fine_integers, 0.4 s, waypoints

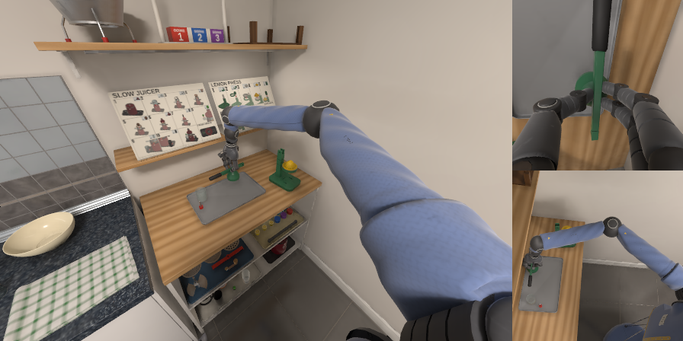R 1030 -137 975, 19 7 -98, 90 38 20, 8, tips 0 -17 176, 15 14 178, -15 14 177. Base. Camera 145 -30 1587, 78 -24 -58, -30 -96 0
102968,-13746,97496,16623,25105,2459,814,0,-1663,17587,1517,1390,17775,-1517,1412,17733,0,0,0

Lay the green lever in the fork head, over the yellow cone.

99083,-25691,108244,10723,28715,2122,0,0,632,16484,1517,-462,16887,-1517,-358,16952,-3,13,4
